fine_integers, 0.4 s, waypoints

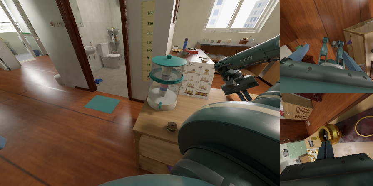R 51 -648 232, -75 -4 -66, 61 35 -71, 4. L 314 160 360, 0 0 -100, 0 -100 0, 110. Base. Head -37 36. Camera 99 -53 525, 65 -49 -59, -60 -80 0
5106,-64779,23167,-13431,-19759,6447,371,31422,15970,35965,31410,21,6,11000,0,0,0,-6459,6290

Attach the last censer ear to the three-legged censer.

4410,-63554,22863,-13473,-19604,6368,0,31421,15975,35965,31410,20,6,11000,-14,-8,0,-6437,6292
